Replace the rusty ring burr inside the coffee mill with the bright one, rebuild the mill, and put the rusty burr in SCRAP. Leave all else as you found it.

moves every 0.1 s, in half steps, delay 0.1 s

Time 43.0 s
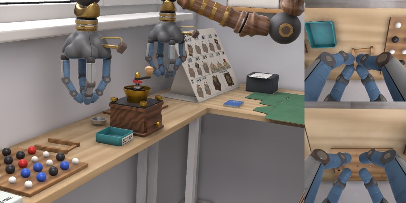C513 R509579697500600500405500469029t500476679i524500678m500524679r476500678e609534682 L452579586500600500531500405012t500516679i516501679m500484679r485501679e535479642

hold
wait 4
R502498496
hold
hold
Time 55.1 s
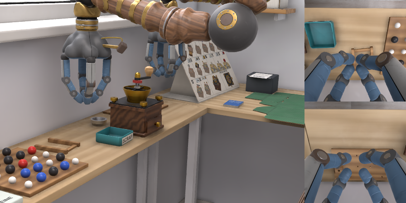C513 R509579697500600500405500469029t500476679i524500679m500524679r476500678e601503746 L452579586500600499531500405012t500516679i516501679m500484679r485501679e539523530

Le467470458
Le467468458
Le464466459
Le463464461
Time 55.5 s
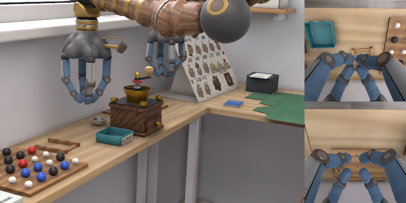C513 R509579697500600500405500469029t500476679i524500679m500524679r476500678e601503746 L452579586500600499531500405012t500516679i516501679m500484679r485501679e533516520

Le460460462
Le460456464
Le461454466
Le459454470
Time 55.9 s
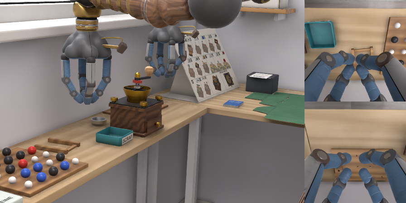C513 R509579697500600500405500469029t500476679i524500679m500524679r476500678e601503746 L452579585500600499531499405012t500516679i516501679m500484679r485501679e525507511

Le469468481
hold
hold
hold
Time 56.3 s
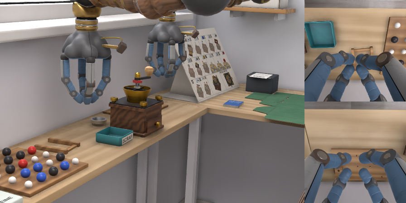C513 R509579697500600500405500469029t500476679i524500679m500524679r476500678e601504747 L452578585500600500531500405012t500516679i516501679m500484679r485501679e522503508

hold
R496472485 L526496516512484503500
R487446465 L548492535526468505500
R480440442 L562490546531464505500
R475446426e433496478 L569490552529466505500
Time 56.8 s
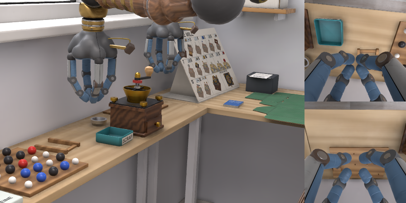C513 R506570689500600500405500469029t500476679i524500679m500524679r476500678e594503745 L460577593496599515548515414012t500516679i516501679m500484679r485501679e536512507

R468456417e426496470 L570490554528468502500e593550514
R464464415e425496461 L567490555529468500500
R465470413e425498457 L566490557528470497500e575526504
R466472412499500502500e427496453 L568490558529472496500e542498471
